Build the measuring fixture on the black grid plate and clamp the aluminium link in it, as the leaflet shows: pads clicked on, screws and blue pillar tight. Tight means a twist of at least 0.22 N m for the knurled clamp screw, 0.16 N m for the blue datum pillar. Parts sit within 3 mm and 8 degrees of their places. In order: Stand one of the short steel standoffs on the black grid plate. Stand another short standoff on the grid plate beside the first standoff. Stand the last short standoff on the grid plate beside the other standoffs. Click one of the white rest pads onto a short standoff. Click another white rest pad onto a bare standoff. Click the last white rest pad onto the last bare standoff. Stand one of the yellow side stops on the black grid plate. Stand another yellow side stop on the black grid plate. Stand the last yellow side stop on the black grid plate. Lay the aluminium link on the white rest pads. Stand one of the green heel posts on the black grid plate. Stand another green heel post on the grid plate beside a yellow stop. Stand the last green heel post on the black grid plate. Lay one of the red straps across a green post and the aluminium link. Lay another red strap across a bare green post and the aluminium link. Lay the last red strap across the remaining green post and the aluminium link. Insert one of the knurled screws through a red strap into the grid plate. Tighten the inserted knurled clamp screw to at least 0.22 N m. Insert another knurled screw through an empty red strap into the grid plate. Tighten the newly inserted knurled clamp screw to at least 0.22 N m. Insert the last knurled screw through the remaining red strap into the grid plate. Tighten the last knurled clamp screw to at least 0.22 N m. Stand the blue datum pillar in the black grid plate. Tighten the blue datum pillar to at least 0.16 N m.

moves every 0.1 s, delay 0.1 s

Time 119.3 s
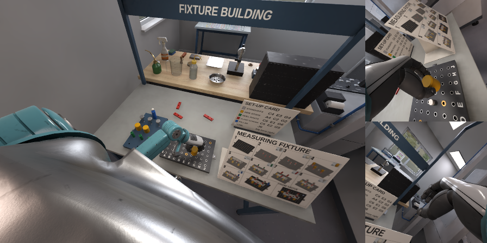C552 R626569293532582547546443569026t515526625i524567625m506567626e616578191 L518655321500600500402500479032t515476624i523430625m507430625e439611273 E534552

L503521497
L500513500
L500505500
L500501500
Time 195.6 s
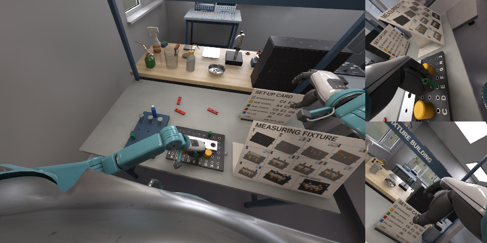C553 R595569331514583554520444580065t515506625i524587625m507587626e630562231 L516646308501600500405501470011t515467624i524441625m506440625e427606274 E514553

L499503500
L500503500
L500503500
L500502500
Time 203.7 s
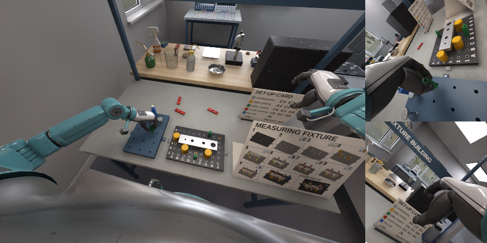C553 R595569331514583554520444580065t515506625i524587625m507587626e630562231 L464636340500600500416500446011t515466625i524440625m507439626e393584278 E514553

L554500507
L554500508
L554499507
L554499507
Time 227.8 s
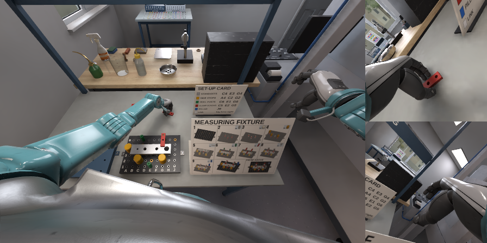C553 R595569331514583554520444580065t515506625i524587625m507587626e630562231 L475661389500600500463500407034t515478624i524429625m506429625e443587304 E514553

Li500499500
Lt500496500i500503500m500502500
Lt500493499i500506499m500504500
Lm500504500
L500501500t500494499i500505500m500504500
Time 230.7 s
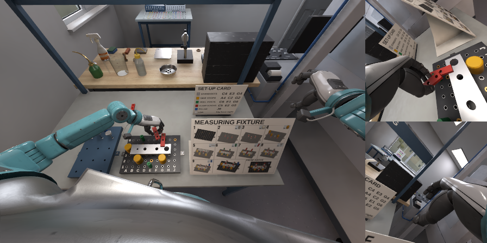C553 R595569331514583555520444580065t515506625i524587625m507587626e630562231 L465637329500600501406500465018t515469624i524436625m506436625e389582274 E514553

L491498450499519500500
L491498451499519500500
L492501454499518500500
L495508468499512500500
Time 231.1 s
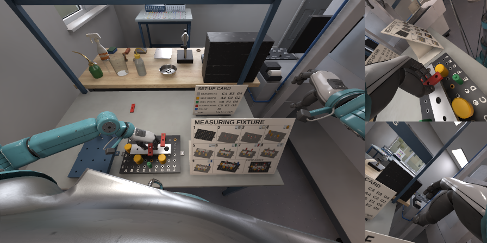C553 R595569331514583555520444580065t515506625i524587625m507587626e630562231 L461637308500600501400500492018t515469624i524436625m506436625e380573269 E514553

L497514483499507500500
L499512494
hold
L500501500
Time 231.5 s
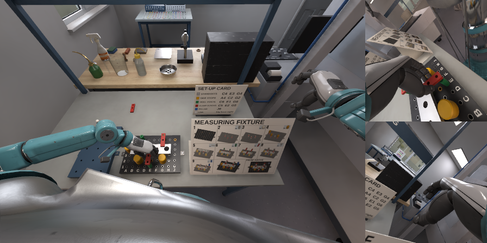C553 R595569331514583554520444580065t515506625i524587625m507587626e630562231 L460641304500600500400500498018t515469624i524436625m506436625e380573267 E514553

hold
hold
L500501500501500499500
hold
L499502500
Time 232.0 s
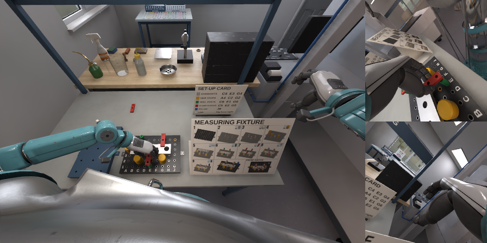C553 R595569331514583554520444580065t515506625i524587625m507587626e630562231 L460641304501600501400501498018t515469624i524436625m506436625e380573267 E514553

L500503500
L500504500
L500505500
L500505500
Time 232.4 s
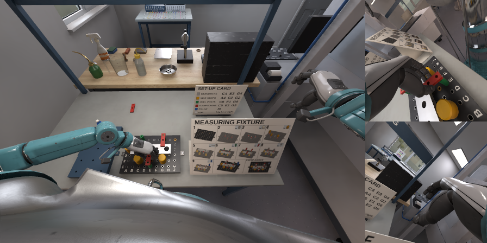C553 R595569331514583554520444580065t515506625i524587625m507587626e630562231 L460643304501600501400501498018t515469624i524436625m506436625e380574267 E514553

L500504500
L500502500
L500501500
L500501500
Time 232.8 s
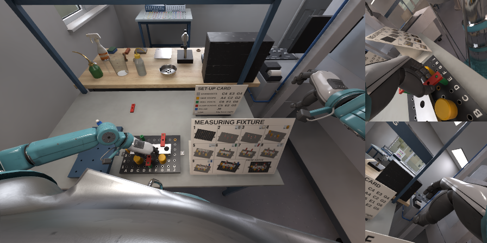C553 R595569331514583554520444580065t515506625i524587625m507587626e630562231 L460644304501600501400501498018t515469624i524436625m506436625e381574267 E514553

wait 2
Lt500497499i500502499m500502499
Lt500499500i500500501m500501500
Lt500501500i500499500m500499500
Lt500502500i500498500m500498500
Lt500502500i500498500m500497500
Lt500503500i500497500m500497500
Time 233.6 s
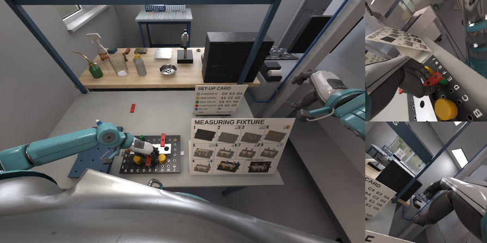C553 R595569331514583554520444580065t515506625i524587625m507587626e630562231 L460644304501600501400501498022t515472624i524435625m506435625e381574267 E514553

Lt500505500i500495500m500495500
Lt500505500
Lm500497500
hold
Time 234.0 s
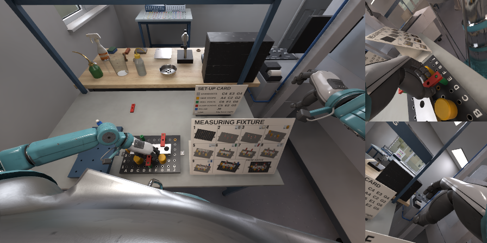C553 R595569331514583554520444580065t515506625i524587625m507587626e630562231 L460644304501600501400501498033t515477624i524429625m506429625e381574267 E514553

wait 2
L500496500
L500488500
L500479500
L500471500
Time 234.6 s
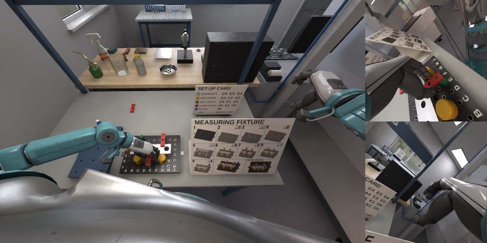C553 R595569331514583554520444580065t515506625i524587625m507587626e630562231 L460642304501600501400501498033t515477624i524429625m506429625e380573267 E514553

L500467500
L500467500
L500476500
L500489500
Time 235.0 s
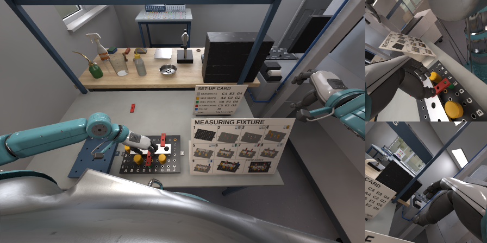C553 R595569331514583555520444580065t515506625i524587625m507587626e630562231 L460628304501600501400501498033t515477624i524429625m506429625e376564270 E514553

hold
L500500500
hold
B499503497
B496511487
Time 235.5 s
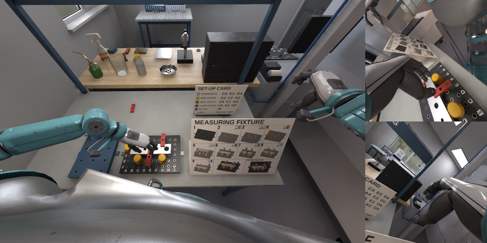C553 R595569331514583554520444580065t515506625i524587625m507587626e630562231 L460626304501600501400501498033t515477624i524429625m506429625e376563270 E514553

B493523472
B490534458
B487544447
B485551438
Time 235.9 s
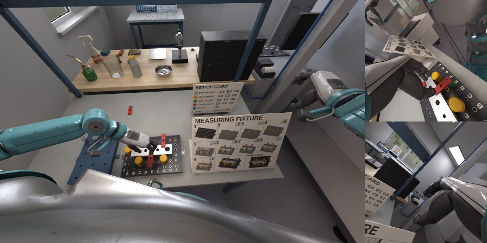C553 R595569331513583555520444580065t515506625i524587625m507587626e627562228 L460626304501600501400501498033t515477624i524429625m506429625e374564272 E514553

B484556431
B484559428
B485559428
B485556432
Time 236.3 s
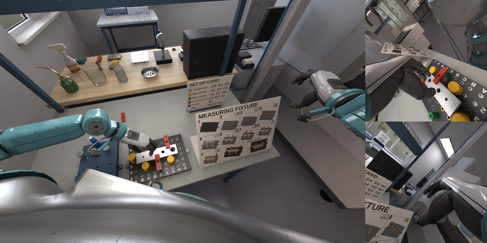C553 R595569331513583555520444580065t515506625i524587625m507587626e627562227 L460626304501600501400501498033t515477624i524429625m506429625e374564273 E514553

B486550438
B488542447
B491533459
B493522472
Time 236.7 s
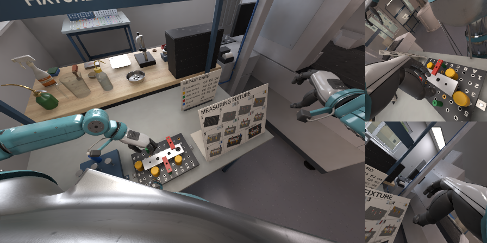C553 R595569331514583555520444580065t515506625i524586625m507587626e629562229 L461626304501600501400501498033t515477624i524429625m506429625e376564271 E514553

B496510487
hold
hold
hold
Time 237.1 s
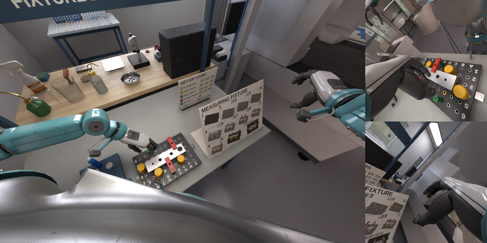C553 R595569331514583555520444580065t515506625i524587625m507587626e631562231 L461626304501600501400501498033t515477624i524429625m506429625e376564270 E514553

hold
hold
hold
hold
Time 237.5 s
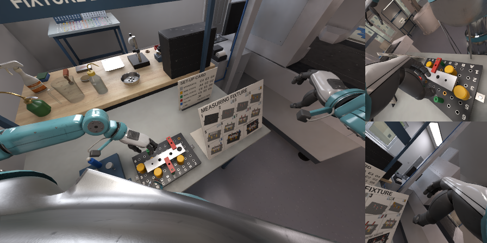C553 R595569331514583554520444580065t515506625i524587625m507587626e631562231 L460626304501600501400501498033t515477624i524429625m506429625e376564270 E514553

hold
hold
L486505510500497500500
L473511521500493500500
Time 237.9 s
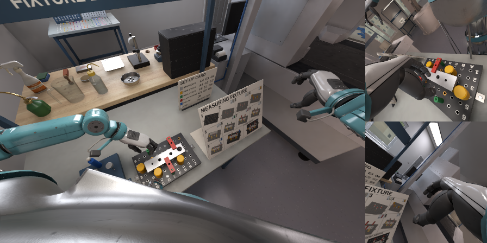C553 R595569331514583554520444580065t515506625i524587625m507587626e630562231 L460626304501600501400501498033t515477624i524429625m506429625e376564270 E514553

L465514528500491500500
L463515529500490500500
L461515530500490500500
L461515530500490501500
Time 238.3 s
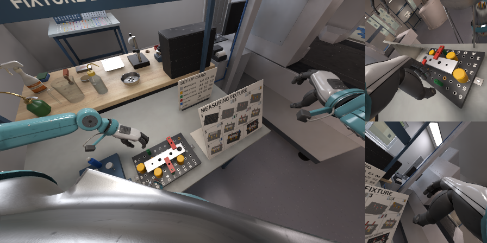C553 R595569331514583555520444580065t515506625i524587625m507587626e630562231 L445632315501600500401501484033t515477624i524429625m506429625e373556269 E514553

L462516530500490501500
L462516529500490500500
L462516529500490500500
L461515530500490501500
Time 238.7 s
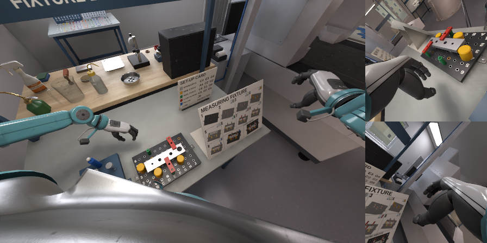C553 R595569331514583554520444580065t515506625i524587625m507587626e630562231 L429639328501600500405501470033t515477624i524429625m506429625e374560268 E514553

L462515530500490501500
L462515529501490501500
L462515530501490501500
L462515530500490501500
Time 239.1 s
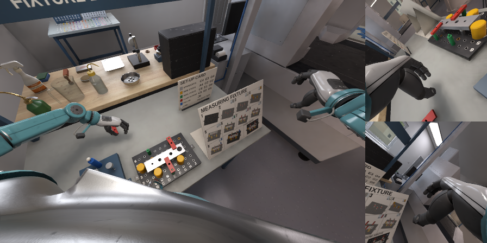C553 R595569331514583554520444580065t515506625i524587625m507587626e630562231 L412645340501600500410501456033t515477624i524429625m506429625e379569270 E514553

L463515529500491501500
L466515526500491501500
L476515519500493501500
L486514511500496501500
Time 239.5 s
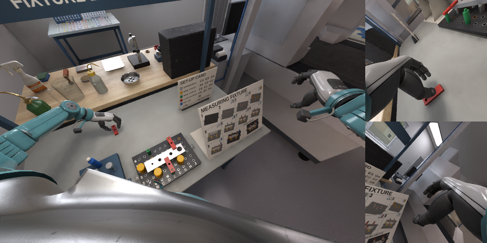C553 R595569331514583554520444580065t515506625i524587625m507587626e630562231 L397652352501600500417501445033t515477624i524429625m506429625e387576278 E514553

L494509505
L498504502
hold
hold
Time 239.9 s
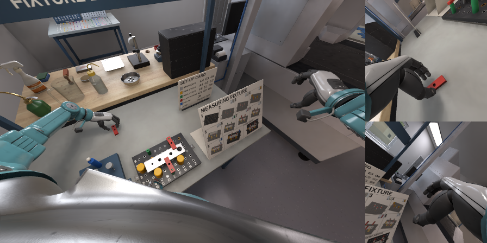C553 R595569331514583554520444580065t515506625i524587625m507587626e630562231 L395655354501600500418500443033t515477624i524429625m506429625e389578281 E514553

hold
L499507500
L499515500
L500516501
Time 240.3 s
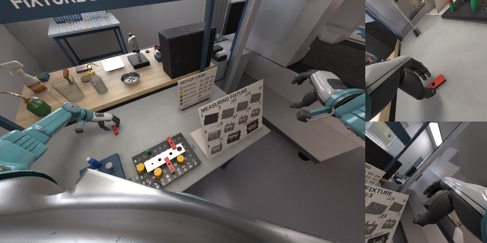C553 R595569331514583554520444580065t515506625i524587625m507587626e630562231 L394658354500600500418500443033t515477624i524429625m506429625e391579282 E514553

L500511501
L500506500
hold
L500501500
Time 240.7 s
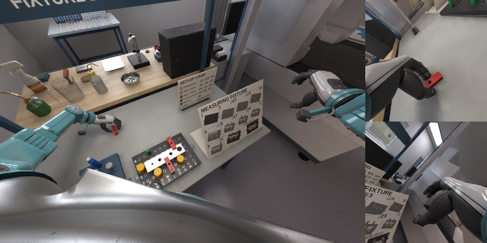C553 R595569331514583554520444580065t515506625i524587625m507587626e630562231 L395661354500600500418500443033t515477624i524429625m506429625e394581284 E514553

hold
hold
L500501500
L500502500
Li499499500
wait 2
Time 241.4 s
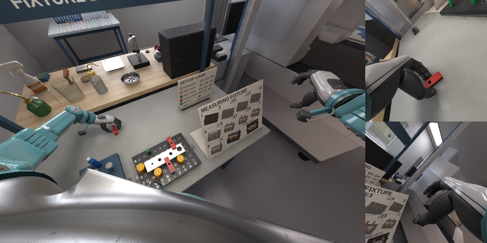C553 R595569331514583555520444580065t515506625i524587625m507587626e630562231 L394661354500600500418500443034t515478624i524429625m506429625e394581285 E514553

hold
L500501500
L500500499
L500500499500499500500
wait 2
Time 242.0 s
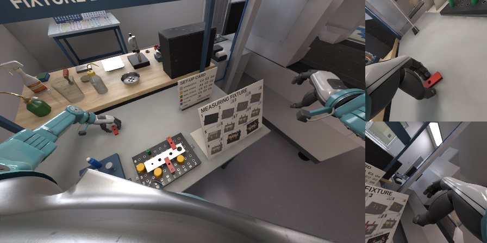C553 R595569331514583554520444580065t515506625i524587625m507587626e630562231 L395661354500600500418500442034t515478624i523429625m506429625e393581284 E514553

Lt500498500i500502500m500503500
Lt500495500i500505500m500505500
Lm500505500
Lt500496500i500505500m500505500
Lt500496500i500505500m500505500
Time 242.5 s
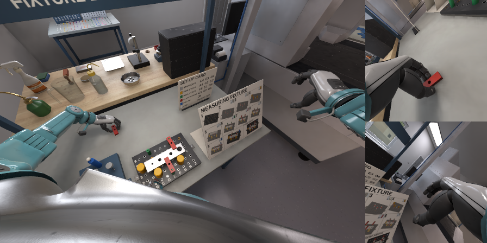C553 R595569331514583554520444580065t515506625i524587625m507587626e630562231 L395661354500600500418500442024t515473624i523434625m506434625e393581284 E514553

Lt500496500i500505500m500505500
Lt500496500i500505500m500505500
Lt500499500i500501500m500501500
Lt500495499i500502499m500502499
Lt501491497i500503498m500503498
L500499500
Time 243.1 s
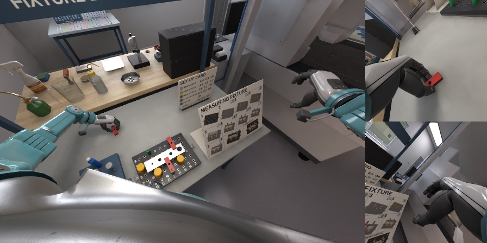C553 R595569331514583554520444580065t515506625i524587625m507587626e630562231 L395661354500600500418500442019t515472625i524437626m506438626e393581284 E514553

L504493497t500491498i499505499m500505498
L511486492
L523484484501501500500e473486472
L534485476t501491498
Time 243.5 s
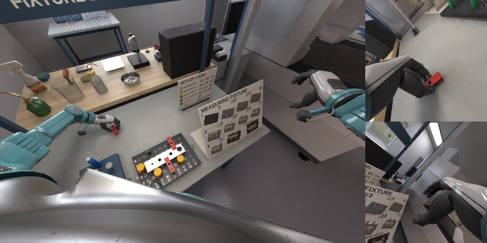C553 R595569331514583554520444580065t515506625i524587625m507587626e630562231 L397658352500600500418500442018t515471624i524438625m507438625e389579279 E514553

L540486471500501499500
L542485471499501499500
L542485471499502499500
L542486470500502499500
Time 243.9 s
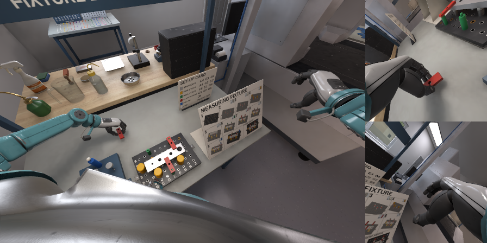C553 R595569331514583555520444580065t515506625i524587625m507587626e630562231 L414651340499600500417499444018t515471624i524438625m507438625e377568268 E514553

L542486470
L543485470500501499500
L543485470
L542486470499501499500
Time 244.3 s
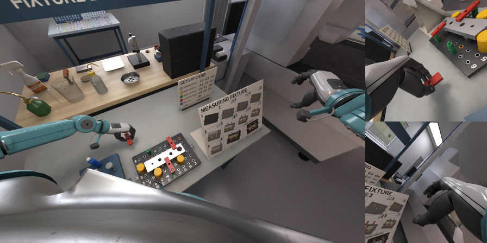C553 R595569331514583554520444580065t515506625i524587625m507587626e630562231 L432645327500600501416500445018t515471624i524438625m507438625e374560267 E514553

L542486471499502500500
L542486471
L541487471500501499500
L538489473
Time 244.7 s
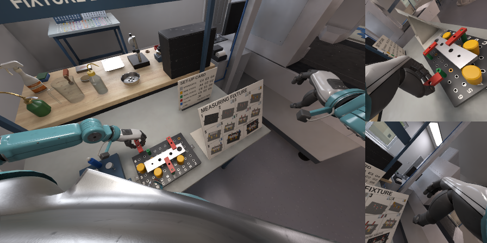C553 R595569331514583554520444580065t515506625i524587625m507587626e630562231 L450639315500600500415500447018t515471624i524438625m507438625e375566264 E514553

L527500481
L514510490
L505510497500501500500
L502505499
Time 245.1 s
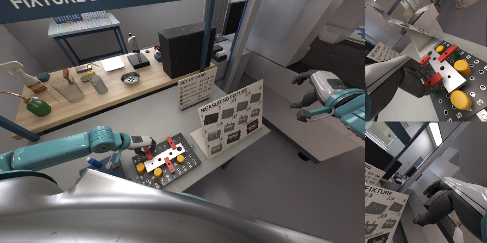C553 R595569331514583554520444580065t515506625i524587625m507587626e630562231 L460640308501600500415500447018t515471624i524438625m507438625e379574261 E514553

hold
hold
hold
L500501501
L501502501499500500500
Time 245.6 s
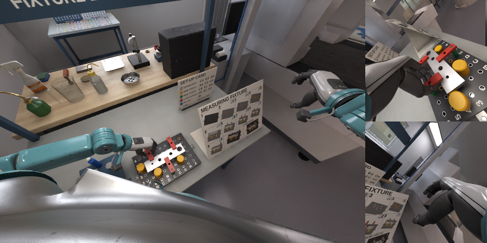C553 R595569331514583554520444580065t515506625i524587625m507587626e630562231 L461641308500600500415500448018t515471624i524438625m507438625e379574261 E514553

L501503500
L500503500
L500504500
L500504500
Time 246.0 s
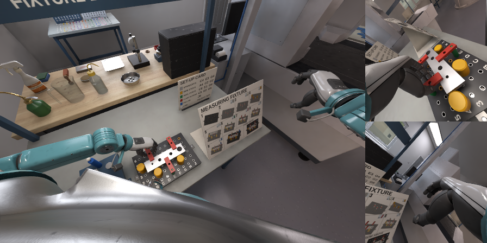C553 R595569331514583554520444580065t515506625i524587625m507587626e630562231 L461642308500600499415500448018t515471624i524438625m507438625e380575261 E514553

L500504500
L500504500
L500503500
L500502500
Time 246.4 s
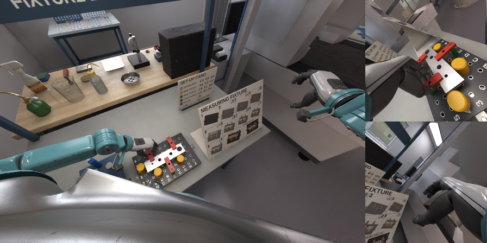C553 R595569331514583554520444580065t515506625i524587625m507587626e630562231 L461644308500600499415500448018t515471624i524438625m507438625e380576261 E514553

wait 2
Lt501493498i500503499m499503499
Lt500498500i500501500m500501500
L500500500t500501500i500499500m500499500
Lt500501500i500499500m500499500
Lt500502500i500498500m500498500
Lt500502500i500497500m500497500
Lt500505500i500493500m500493500
